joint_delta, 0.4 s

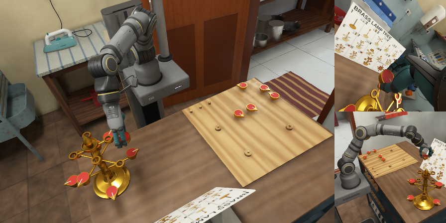R joints -3 32 -51 71 43 55 -32, 551 -256 310, -1 -1 -100, 94 -34 0, 36, tips 12 15 104, 18 63 105, 3 63 105. Torso joints 591. Base. Camera 1012 -267 830, -66 24 -71, 44 89 -12

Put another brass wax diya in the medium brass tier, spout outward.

R742571549302575636420485t500514498i500491499m500495499 B500500500
